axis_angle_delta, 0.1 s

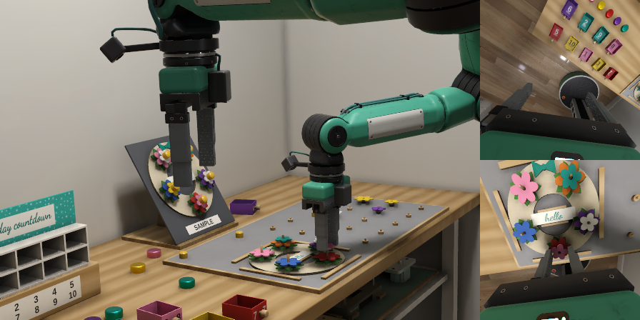R 355 -174 56, 0 0 -100, -40 -92 0, 32. L 467 363 310, 0 0 -100, 0 -100 0, 110. Base. Camera 236 1246 483, 19 -96 -18, -98 -19 -4

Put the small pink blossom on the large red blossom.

right position: 0.0 0.0 -0.9; gripper: 2.8
left position: 0.0 0.0 0.0; rotation: 0.65 -0.76 0.02 0.1
base: 0.0 0.0 0.0
